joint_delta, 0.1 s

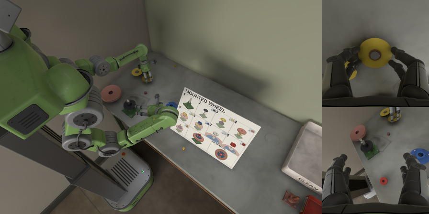R joints 32 -33 45 98 164 161 139, 362 -154 189, 17 76 -62, 82 -46 -33, 126, tips 18 -74 147, 18 74 147, -18 74 147, -18 -74 147. L joints -6 35 18 31 31 -100 96, 630 144 36, 0 0 -100, -50 -86 0, 70, tips 19 43 147, 18 -43 147, -18 -43 147, -18 43 147. Torso joints 834. Base. Camera 21 -627 1017, 38 42 -82, 65 -76 -8

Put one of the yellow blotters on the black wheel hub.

L500500500500500500500491t500495500i500505500m500505500r500495500 B500500500
